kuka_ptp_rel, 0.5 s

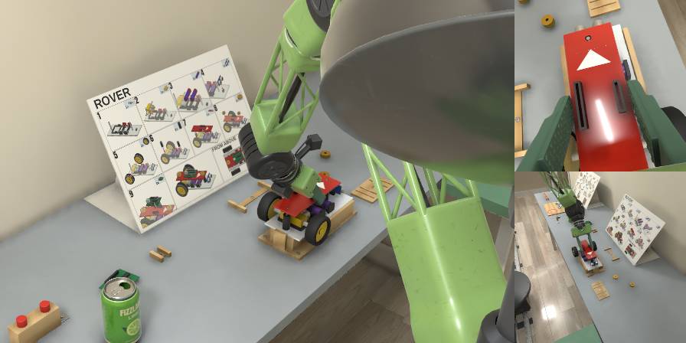R joints -6 38 115 -84 37 -42, 852 -64 893, 36 -57 -74, -85 -53 0, 55. Torso joints 570. Base. Camera -384 533 1794, 79 -31 -53, -34 -94 4

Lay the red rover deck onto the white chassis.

PTP_REL {A1 0.01, A2 0.94, A3 0.25, A4 -1.59, A5 -0.11, A6 1.98}
GRIP(45.5)
